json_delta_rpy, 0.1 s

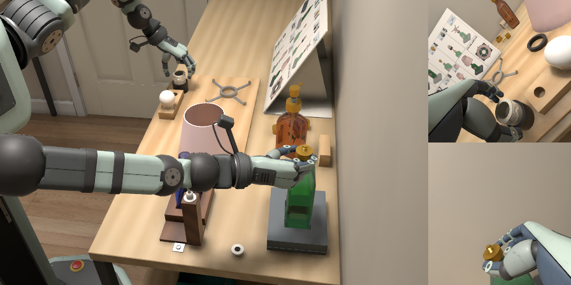R 662 244 989, 25 95 -20, 97 -26 0, 16, tips 12 19 105, 12 60 106, 5 37 62, -8 34 56. L 163 597 848, 1 0 -100, -95 -30 -1, 56, tips 13 -5 104, 20 -74 105, 5 -73 105, -8 -34 55. Base. Camera 829 -372 1545, -38 67 -64, 89 46 -5

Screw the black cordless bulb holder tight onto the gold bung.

{"right": {"grip": 0.01, "thumb": {"thumb_x": 1.0, "thumb_y": 16.0, "thumb_z": -4.6}, "index": {"index_x": 1.8, "index_y": -15.7, "index_z": -5.5}, "middle": {"middle_x": -0.2, "middle_y": -0.1, "middle_z": -2.3}, "ring": {"ring_x": 0.0, "ring_y": 0.0, "ring_z": -2.3}}, "left": {"position": {"x": 0.2, "y": -0.6, "z": -1.1}}}
